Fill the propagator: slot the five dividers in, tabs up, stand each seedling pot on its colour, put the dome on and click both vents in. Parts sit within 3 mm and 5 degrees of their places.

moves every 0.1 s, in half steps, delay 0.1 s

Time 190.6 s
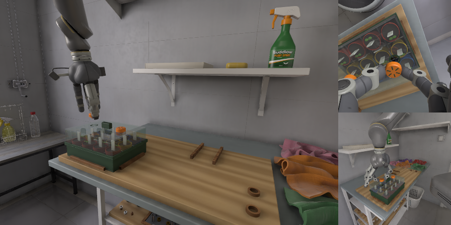C512 R433533401510599510446498584026t500472675i530601674m500521678r470595676e443405317

R502506501
R499516502
R498522503
R498524503
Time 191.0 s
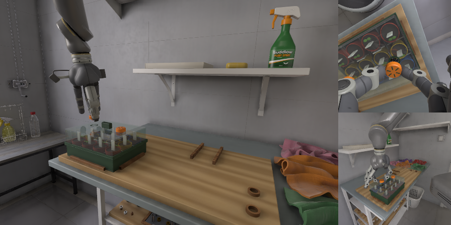C512 R433536401510599509446498584026t500472675i530601674m500521678r470595676e444406319

R499520502
R500516500
R500510500
hold
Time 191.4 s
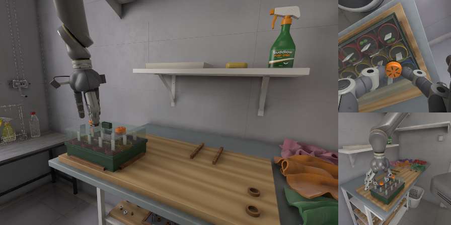C512 R433540401510599509446498584026t500472675i530601674m500521678r470595676e445408321

R501500498
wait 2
Rt500504499m500494499
Rt500501500m500499500
Rt500499500m500501500
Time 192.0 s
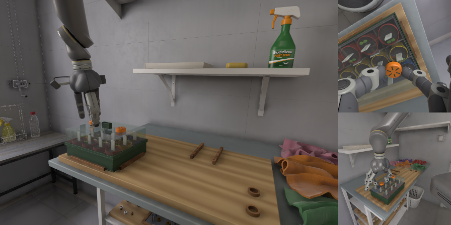C512 R433540401510599510446498584027t500472675i530601674m500522678r470595676e445408321

Rt500497500m500502499
Rt500496500m500502499
Rt500497500
hold
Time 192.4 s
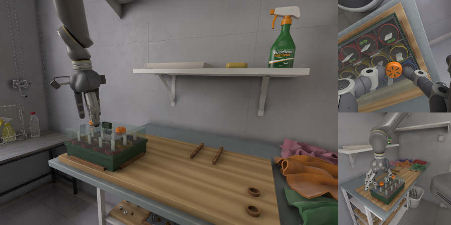C512 R433540401510599510446498584032t500469675i530601674m500524678r470595676e445408321

Rt500498500
R500494500
R500482500
R500474500t500501500i500510494m500503500r500512494
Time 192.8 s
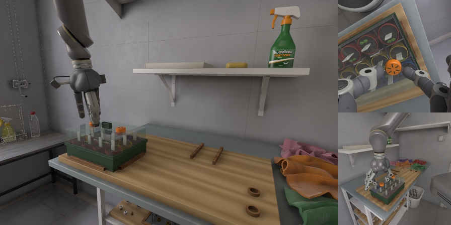C512 R433538401510599510446498584034t500468675i530601674m500525677r470595676e444407320

R500474500t500502500i500514491r500520489
R500480500499500502500i500518487r500520488
R500490500r500516489
Ri500510492r500511491
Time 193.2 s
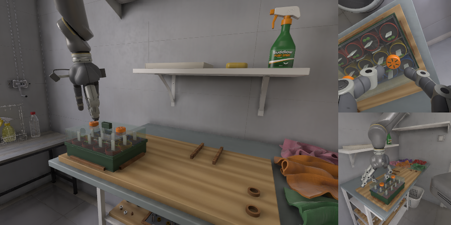C512 R433534401510599509446497584036t500469675i530618663m500528678r470617664e443406318

Ri500506495r500507494
Ri500504496r500503497
Rr500505496
Rt500502501i500502499m500498501r500504496
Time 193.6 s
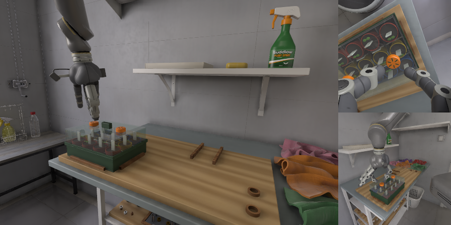C512 R433534401509599509446497584035t500469675i530623658m500528678r470621660e443406318

Rt500504501m500496501
hold
Rt500505500m500494500
Rt500506500m500494500
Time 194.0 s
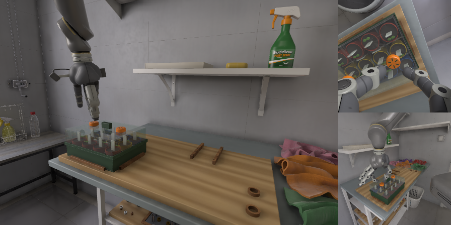C512 R433534401509599509446497584027t500473676i530625657m500524678r470624657e443406318

Rt500506500m500494500
Rt500505500m500494500
Rt500506500m500494500
Rt500505500m500494500
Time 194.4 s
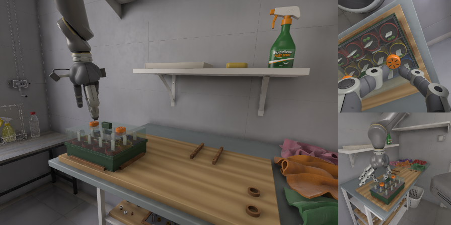C512 R433534401509599509446497584014t500480676i530625657m500516679r470624657e443406318

Rt500505500m500494500
Rt500505500m500494500
Rt500505500m500494500
Rt500505500
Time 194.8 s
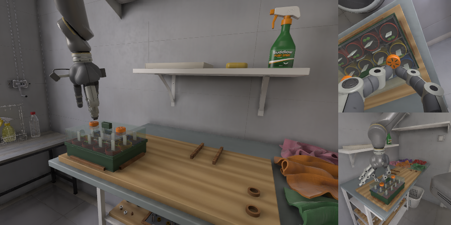C512 R433534401509599509446497584001t500485676i530625657m500510679r470624657e443406318

R501510498497500505500t500505500
R500522496492500509500t500503499i500499501m500495498r500500501
R502528497493500507500t500508496i500497503m500486493r500496504
R501528498t500505498i500493506m500491496r500493506e521518516
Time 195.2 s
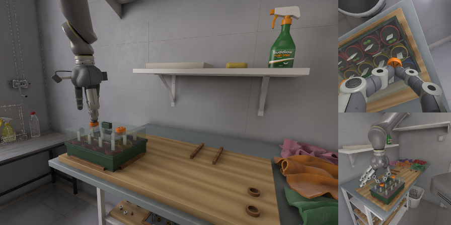C512 R433537401505600505446498584000t500488676i530624658m500507678r470624658e447408320

R501534498t500509496i500491507m500486494r500493506
R500544500t500515493i500492506m500477488r500492506
R500546500t500518492i500492506m500471484r500492506
R500542500i500492505r500492506
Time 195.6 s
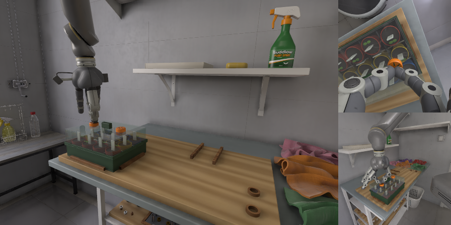C512 R433538400505600505446499584000t500490673i530614666m500506677r470614665e449409322

R499520502i500492505r500492505
R499494502i500492505r500492505
R498480503508500495500t500517493i500492505r500492504
R496476502511500490500i500492505m500472485r500492504
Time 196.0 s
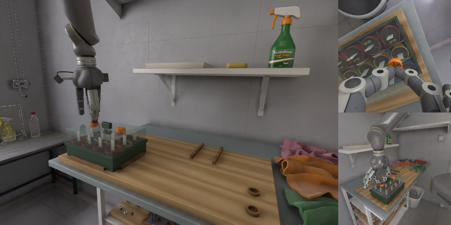C512 R433536401506600506446498584000t500490675i530604672m500507677r470605672e447408319

R497482501507500493500i500494503r500493504
Rt500517492r500493503
hold
Ri500498501
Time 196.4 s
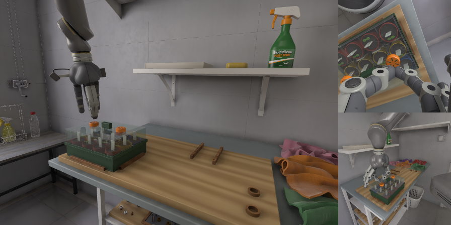C512 R433534401509599509446497584000t500490675i530598675m500506678r470596676e444406318

R500496500i500498501
R503480499500504500500t500506496i500504498m500486491r500506497
R507460497500512500500t500482501i500516491m500515500r500516491
R520458491498534503500t500464501i500522486m500537501r500522487
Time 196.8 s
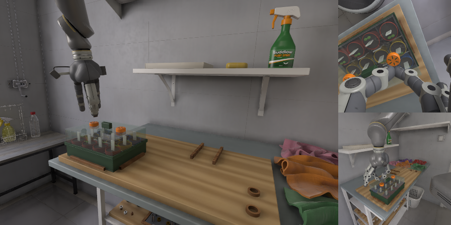C512 R433529401510599509449497586000t500487674i530602673m500508676r470601673e442404315

R536464487496560507500t500463501m500540502r500518489
R546472484495574508500t500474500i500513490m500528501r500513491
R548474480496580510500i500509493r500509493
R546476479498578511500t500496500r500506495
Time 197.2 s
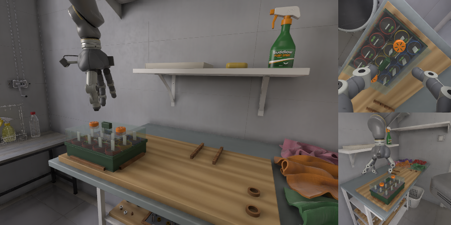C512 R442522397506600501501499600070t500452676i530623659m500546679r470621660e440403311

R544476483499572509500m500501500
R534482488500556507500
R521488492501536506500t500501500m500499500
R510494495501518503500
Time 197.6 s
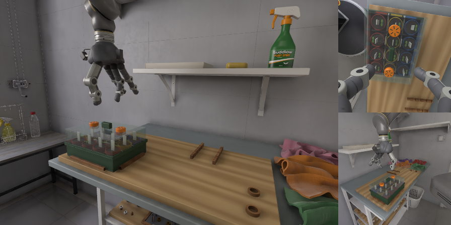C512 R450518395500600500543500590072t500452676i530623658m500546679r470624657e439401308

R504498498i500502498
hold
hold
R500500500500500500500
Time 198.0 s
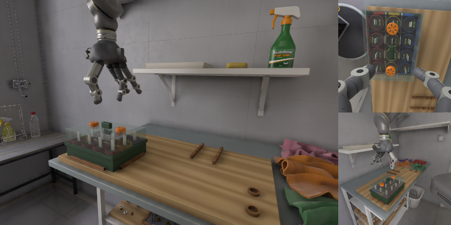C512 R450518394500600500545500589071t500452676i530623659m500546679r470624657e439401308

hold
hold
hold
hold
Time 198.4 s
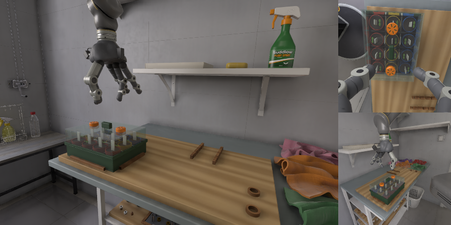C512 R450518394500600500545500589071t500452676i530623659m500546679r470624657e439401308

hold
hold
hold
hold
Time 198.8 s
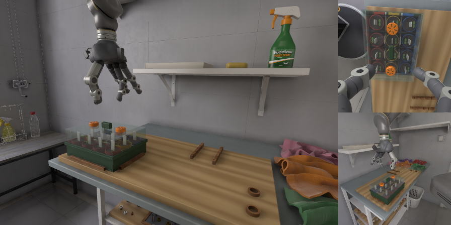C512 R450518394500600500545500589071t500452676i530623659m500546679r470624657e439401308

done
